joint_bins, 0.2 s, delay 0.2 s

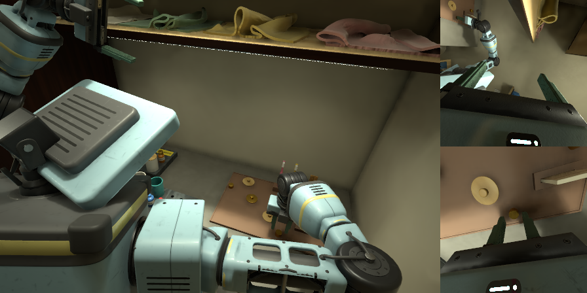R joints 99 107 -84 118 89 -79 33, 299 -549 50, 0 0 -100, -36 -93 0, 36. L joints 143 2 -44 66 -55 72 -102, 355 -130 647, -22 -92 -32, -4 -31 95, 110. Torso joints 414. Base. Camera -203 -316 734, 82 -2 -57, 0 -100 3

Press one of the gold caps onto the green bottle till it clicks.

125 127 124 128 125 134 128 83 128 128 128 128 128 128 128 255 128 128 128 128
